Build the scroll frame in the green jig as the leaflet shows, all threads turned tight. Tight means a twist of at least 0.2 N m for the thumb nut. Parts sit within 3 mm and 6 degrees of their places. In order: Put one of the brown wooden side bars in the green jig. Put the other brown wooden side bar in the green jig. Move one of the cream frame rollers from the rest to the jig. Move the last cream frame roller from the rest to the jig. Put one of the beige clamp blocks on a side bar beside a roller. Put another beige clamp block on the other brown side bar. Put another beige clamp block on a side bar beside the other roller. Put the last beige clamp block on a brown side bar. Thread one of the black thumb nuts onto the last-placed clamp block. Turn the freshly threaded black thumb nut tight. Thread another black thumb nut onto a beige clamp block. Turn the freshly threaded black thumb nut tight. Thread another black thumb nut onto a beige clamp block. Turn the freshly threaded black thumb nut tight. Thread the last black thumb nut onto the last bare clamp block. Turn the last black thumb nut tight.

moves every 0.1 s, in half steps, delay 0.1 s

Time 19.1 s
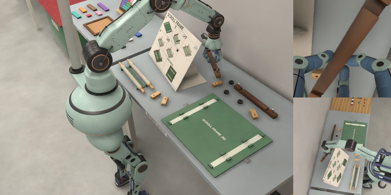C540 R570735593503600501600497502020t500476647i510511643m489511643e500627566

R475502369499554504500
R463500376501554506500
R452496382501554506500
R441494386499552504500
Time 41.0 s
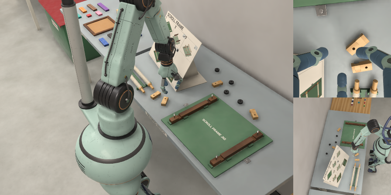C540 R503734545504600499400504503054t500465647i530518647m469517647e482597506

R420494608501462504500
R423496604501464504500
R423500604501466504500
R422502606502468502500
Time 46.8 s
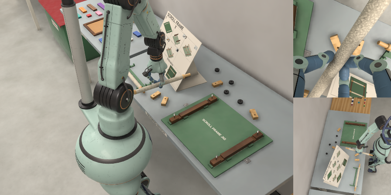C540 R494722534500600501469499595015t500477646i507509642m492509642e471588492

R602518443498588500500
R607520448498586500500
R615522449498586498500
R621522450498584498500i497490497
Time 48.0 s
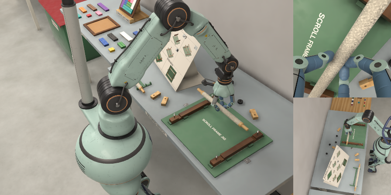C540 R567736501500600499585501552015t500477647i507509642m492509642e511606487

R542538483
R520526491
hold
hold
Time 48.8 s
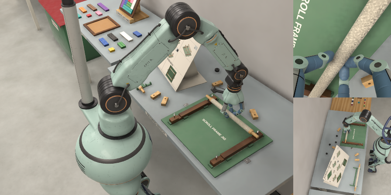C540 R575743498501600498585500552015t500477647i507509642m492509642e520614485

R500512500
R500512500
R498510500
R497506506
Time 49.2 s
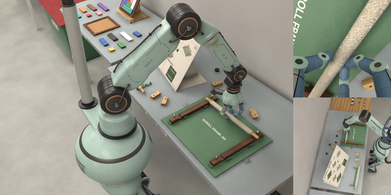C540 R575745497502600496585500553015t500477647i507509642m492509642e521615486

R495504507502500500500
R497506506504500503500
R500508500504500503500
R502510498504500503500
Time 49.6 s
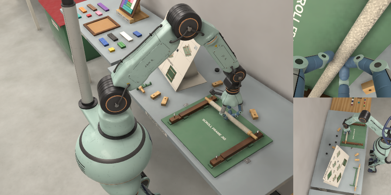C540 R574747499501600498585500553015t500477647i507509642m492509642e521616487

R500510498
R500506498
hold
hold
Rt500509497i497495498m503496498
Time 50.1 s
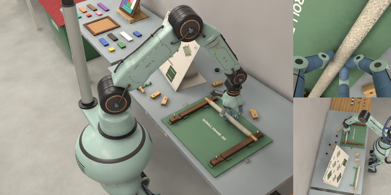C540 R574748498500600499585500553015t500477647i507509642m492509642e522618486

Rt500502500i499499500m501499500
Rt500498500i502501500m498501500
Rt500496499i504502500m496502500
Rt500494499i510504501m491503501
Ri515504503m487504503
Rt500499500i513503503m489503503
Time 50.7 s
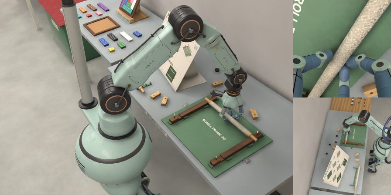C540 R574748498500600499585500553023t500473646i510511642m489511642e522618486

Ri508501503m492502503
Rt500499500i506502502m494502502
R502496500t500499500i504501501
hold
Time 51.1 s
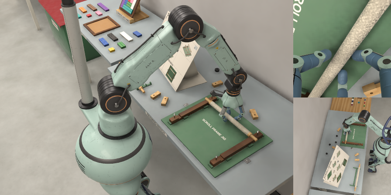C540 R574748498500600499585500553039t500471646i523514646m477514646e522618486

R500498500m498500500
hold
Rm499500500
hold
R500492500
R500474500
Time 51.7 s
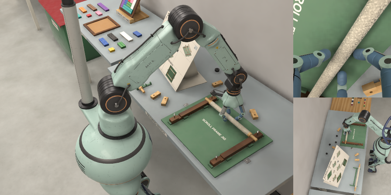C540 R574748498501600499585500553043t500470646i526515646m474515646e522617486

R495458503t500495500i505503500m495503500
R486454512
R467458527
R445464545
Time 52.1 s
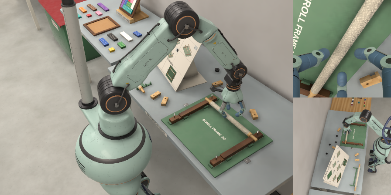C540 R573740499501600499585500553051t500467646i529517646m471517646e518613486

R424474562
R408482575500502500500
R401488580
R396494583
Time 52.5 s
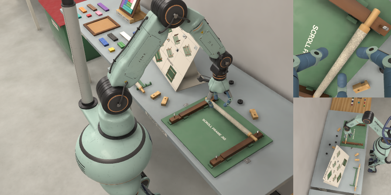C540 R558734511501600499585499553054t500465646i531518646m469518646e507605491

R396500581502502502500
R396504583
R396506583
R398506582502502502500
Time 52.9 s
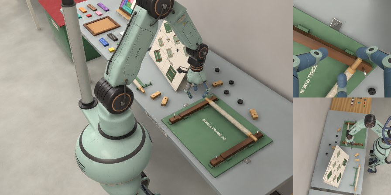C540 R535734529501600499586499551054t500465646i531518646m469518646e496600499

R396504583
R396502583
R396500583502502502500
R396496583
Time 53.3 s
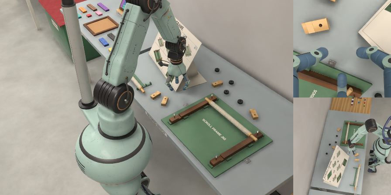C540 R513735546501600499586500551054t500465646i531518646m469518646e486599508

R396494583502502502500
R398494582
R396494583
R396498585502502500500
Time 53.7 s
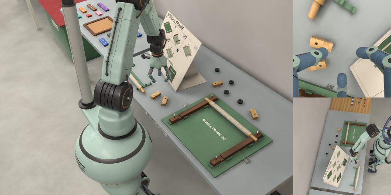C540 R491733563501600500587500549054t500465646i531518646m469518646e476600516

R398502583
R398508582502502502500
R403514576
R415520568
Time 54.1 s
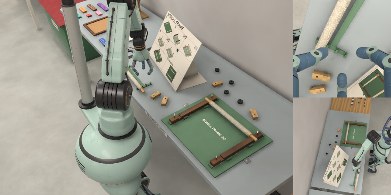C540 R468734581501600500588499548054t500465646i531518646m469518646e465605526

R431528557
R455536539
R476536520
R490520508
